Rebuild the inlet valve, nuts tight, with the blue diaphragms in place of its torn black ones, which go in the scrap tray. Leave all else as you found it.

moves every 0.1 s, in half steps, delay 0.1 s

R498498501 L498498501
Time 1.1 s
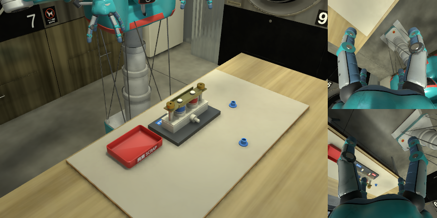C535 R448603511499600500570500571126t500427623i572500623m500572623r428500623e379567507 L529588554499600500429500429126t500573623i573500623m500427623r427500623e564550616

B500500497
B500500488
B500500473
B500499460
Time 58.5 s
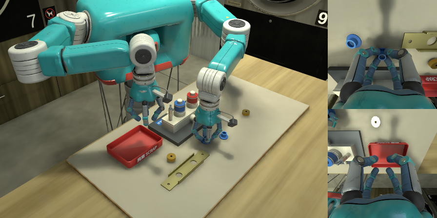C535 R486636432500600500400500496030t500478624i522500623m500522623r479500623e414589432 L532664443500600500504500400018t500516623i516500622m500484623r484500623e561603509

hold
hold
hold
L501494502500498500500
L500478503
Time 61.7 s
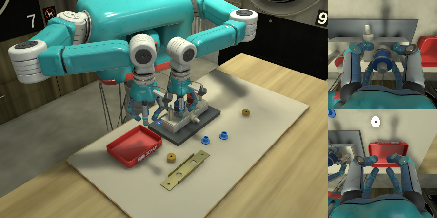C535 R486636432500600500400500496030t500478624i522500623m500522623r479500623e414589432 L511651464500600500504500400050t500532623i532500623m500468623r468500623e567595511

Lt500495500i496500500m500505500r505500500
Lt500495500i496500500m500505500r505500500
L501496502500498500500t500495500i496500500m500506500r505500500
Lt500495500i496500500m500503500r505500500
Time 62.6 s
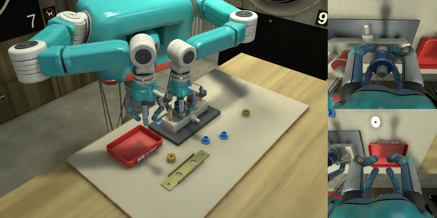C535 R485636432500600500400500496030t500478624i522500623m500522623r479500623e414589432 L512652464500600500505500400037t500524624i526500623m500474624r475500623e567596511

L498438501r510500497
R501498504 L502426506t500492497i491500497
R514498520 L519438521t500491497i489500496m500514495r511500496
R532498541 L540460543t500490496i488500495m500515494r513500495
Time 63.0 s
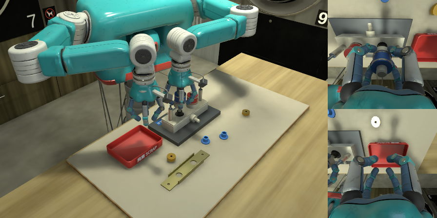C535 R486637432500600500400500496030t500478624i522500623m500522623r479500623e414589432 L512641464500600500505500400036t500524624i525500623m500475624r475500623e567589512

R555500571 L567476567t500489496m500516494r514500495
R574502594 L586484586500502500500i488500495
R583502608 L593492593
R581504604 L589496591
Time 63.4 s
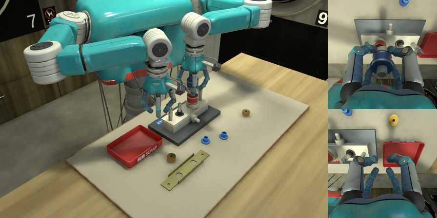C535 R497637446500600500400500496030t500478624i522500623m500522623r479500623e426589433 L525635477500600500504500400035t500524624i525500623m500475624r476500623e583587522

R562506581 L568498572
R541504554 L543498548
R518502526 L521498522
R504498509
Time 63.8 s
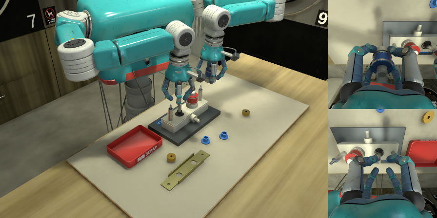C535 R511639463500600500400500496030t500478624i522500623m500522623r479500623e444590437 L540635492499600499504499400035t500524624i525500623m500475624r476500623e598587537

L498496501
hold
hold
hold
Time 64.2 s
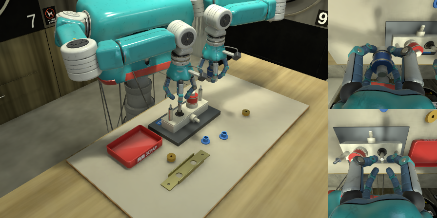C535 R512639464500600500400500496030t500478624i522500623m500522623r479500623e445590437 L541635493500600500504500400035t500524624i525500623m500475624r476500623e598587538

R500512500
R500530500
R500552500
R498564501t500505499i496500500m500496500r504500500
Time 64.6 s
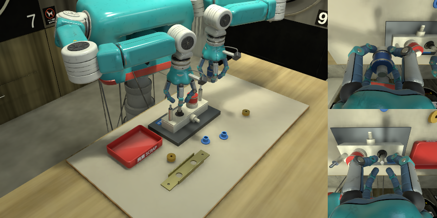C535 R512643464500600500400500496030t500478624i522500623m500522623r479500623e445592437 L541635493500600500504500400035t500524624i525500623m500475624r476500623e598587538

R498552501t500506499r505500500
R498532501t500505500i495500500m500495500r505500500
R500512503t500504500i495500500m500495500r505500500
Rt500504500i495500500m500495500r505500500
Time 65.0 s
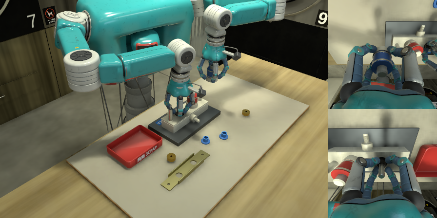C535 R512654464500600500400500496020t500484623i518500623m500518623r483500623e445598437 L541635493500600500504500400035t500524624i525500623m500475624r476500623e598587538

R498498501t500505500i495500500m500495500r505500500
Rt500501500i495500500m500495500r501500500
Rt500501499i499500499m500498499r502500499
Rt500505497i494500496m500494496r508500496
R500496500t500506497i493500496m500493496r509500496
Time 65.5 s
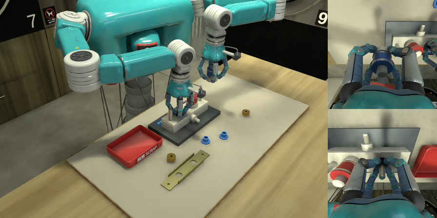C535 R512654464500600500400500496015t500486624i514500624m500514624r485500624e445598437 L541635493500600500504500400035t500524624i525500623m500475624r476500623e598587538

R500486500
R498468501
R489434495
R479410488500498500500
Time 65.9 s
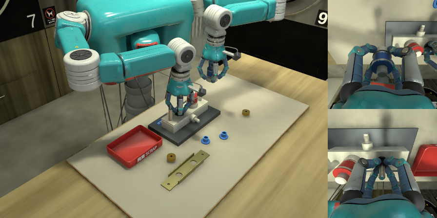C535 R512651464500600500400500496013t500487623i513500623m500514623r486500623e445597437 L541635493500600500504500400035t500524624i525500623m500475624r476500623e598587538

R459420473
R440452457
R420494439
R408530428
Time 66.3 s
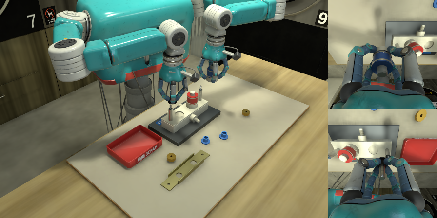C535 R504636458500600500400500496013t500487623i513500623m500514623r486500623e436589434 L541635493500600500504500400035t500524624i525500623m500475624r476500623e598587538

R409560430
R420574439
R446568458
R469550478
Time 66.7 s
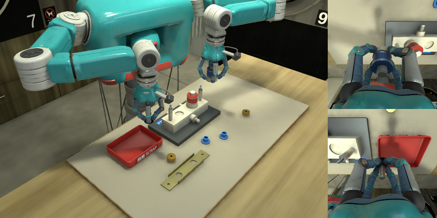C535 R485648443500600500400500495013t500487623i513500623m500514623r486500623e414595432 L541635493500600500504500400035t500524624i525500623m500475624r476500623e598587538

R488526494
R497506500
hold
hold
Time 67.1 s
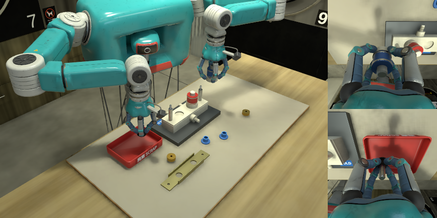C535 R481655440500600500400500495013t500487623i513500623m500514623r486500623e409598432 L541635493500600500504500400035t500524624i525500623m500475624r476500623e598587538

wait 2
R498506501
R498518501e500504500
R498534501500502500500
R500540500
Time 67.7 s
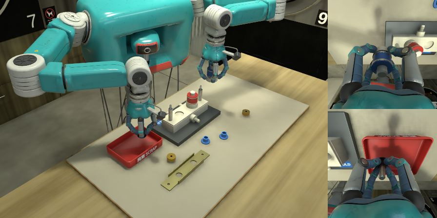C535 R481657440500600500400500495013t500487623i513500623m500514623r486500623e409599432 L541635493500600500504500400035t500524624i525500623m500475624r476500623e598587538

R500532500
R500518503t500504498i496499498m500495498r506499497
R500506503t500501499i498500499m500498499r502500499
R498500501499498498500t500499500i501500500m500501500r499500500
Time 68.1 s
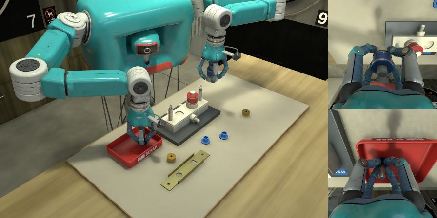C535 R481664440500600500400500496013t500487623i513500623m500514623r486500623e410602432 L541635493500600500504500400035t500524624i525500623m500475624r476500623e598587538

Rt500498500i502500500m500502500r498500500 Lm499515494
R498494501500500500500t500497500i503500500m500503500r497500500
R500482503t500496500i504500500m500504500r496500500
R500468503t500496500i504500500m500504500r495500500
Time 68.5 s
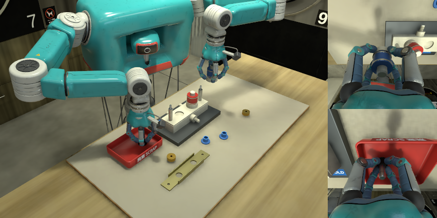C535 R481665440500600500400500495018t500484623i515500623m500516623r484500623e409602432 L541635493500600500504500400035t500524624i525500623m500475624r476500623e598587538

R500464503t500497500
R498470501t500504500i496500500m500496500r505500500
R500482500i496500500r506500500
Rt500505500i496500500m500495500
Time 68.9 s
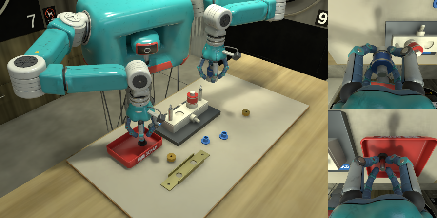C535 R481658440500600500400500496023t500481623i518500623m500518623r481500624e409599432 L541635493500600500504500400035t500524624i525500623m500475624r476500623e598587538

Rt500505500i495500500m500495500r506500499
Rt500505500m500495500r506500500 Lm499515494
Rt500505500i495500500m500495500r505500500 Lm499515494
Rt500505500i495500500m500494500r506500500 Lm499515494
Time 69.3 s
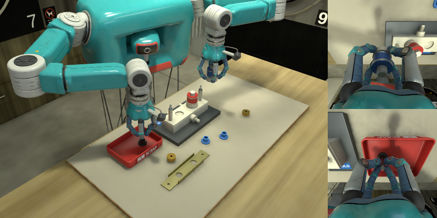C535 R481658440500600500400500496011t500488623i513500623m500513623r488500623e409599432 L541635493500600500504500400035t500524624i525500623m500475624r476500623e598587538

Rt500502499i497500499m500496498r504500498 Lm499515494
Rt500505496i492500495m500491494r509500494 Lm499515494
R498496501t500507495i489500493m500488492r511500492 Li488499495m499515494
R498482501i490500494m500489494r511500494 Li488499495m499515494
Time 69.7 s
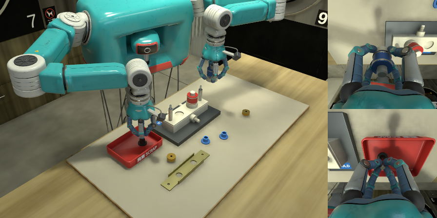C535 R481658440500600500400500496008t500490623i511500623m500511623r490500623e409599432 L541635493500600500504500400035t500524624i525500623m500475624r476500623e598587538

R502464503i491500495m500490495r510500495 Li488499495m499515494r514499494
R521450505t500506497 Li488499495m499515494r514499494
R547444508t500505497i493500496m500492495r509500495 Li488499495m499515494r514499494
R586454515t500504498i494500497m500493497r507500497 Li488499495m499515494
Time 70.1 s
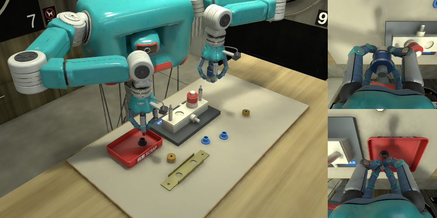C535 R484650440500600500400500496007t500490623i511500623m500511623r490500623e411596432 L541635493500600500504500400035t500524624i525500623m500475624r476500623e598587538

R619472519 Li488499495m499515494
R634488520 Li488499495m499515494
R637500521i493500497m500492496r508500496 Li488499495m499515494
R635510522t500505497i492500496m500491495r509500495 Li488499495m498515494
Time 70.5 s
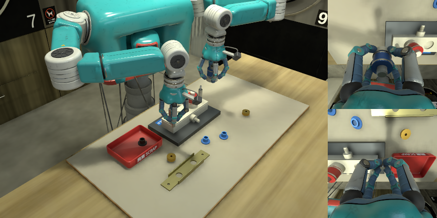C535 R510646443500600500400500496008t500490623i511500623m500511623r490500623e435594434 L541635493500600500504500400035t500524624i525500622m500475624r476500623e598587538

R634516520t500506497i491500496m500490495r510500495 Li488499495m498515494
R625520517i491500495 Li488499495m498515494
R615524517m500490495r510500495 Li488499495m498515494
R588528514 Li488499495m498515494
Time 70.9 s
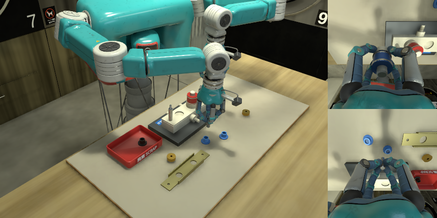C535 R538650447499600500400499496007t500490623i511500623m500511623r490500623e463596446 L541635493500600500504500400035t500524624i525500622m500475624r476500623e598587538

R557528508 Lm498515495r513499495
R531520502 Lm498515495r513499495
Li488499495m498515494
Li488499495m498515494
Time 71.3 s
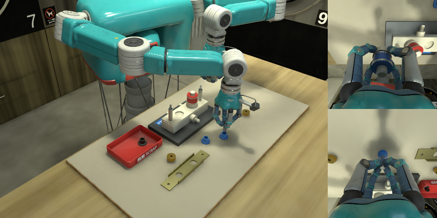C535 R549655449500600499400499496007t500490623i511500623m500511623r490500623e477598460 L541635493500600500504500400035t500524624i525500622m500475624r476500623e598587538

Li488499495m498515494
R498498501 Li488499495m498515494
Li488499495m498515494
Li488499495m498515494
R497498500 Li488499495m498515494
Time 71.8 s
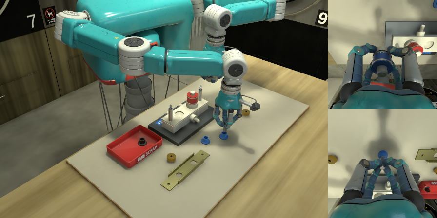C535 R549655448500600499400500496007t500490623i511500623m500511623r490500623e477598460 L541635493500600500504500400035t500524624i525500622m500475624r476500623e598587538

R497500500502500499500 Li488499495m498515494
R497502500 Li488499495m498515494r513499494
R496506501 Li488499495m498515494r513499494
R498510501 Li488499495m498515494
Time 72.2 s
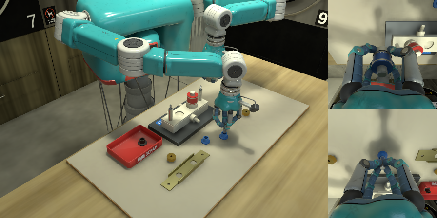C535 R549656448500600500400500496007t500490623i511500623m500511623r490500623e477599459 L541635493500600500504500400035t500524624i525500622m500475624r476500623e598587538

R498514501 Li488499495m498515494r513499495
R498510501 Li488499495m498515494r513499495
Li488499495m498515494r513499495
Li488499495m498515494r513499495
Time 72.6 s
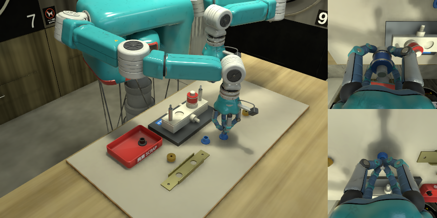C535 R548659448500600500400500496007t500490623i511500623m500511623r490500623e477601459 L541635493500600500504500400035t500524624i525500622m500475624r476500623e598587538

Li488499495m498515494r513499495
Ri492500496 Li488499495m498515494r513499495
Rt500503499i496500498m500495498r505500498 Li488499495m498515494r513499495
Rt500499500i501500500m500501500r499500500 Li488499495m498515494r513499495
Rt500498500i502500500m500502500r498500500 Li488499495m498515494r513499495
Rt500497500i503500500m500503500r497500500 Li488499495m498515494r513499495
R498504501t500496500i504500500m500504500r496500500 Li488499495m498515494r513499495
R498514501t500493500i507500500m500507500r492500500 Li488499495m498515494r513499495
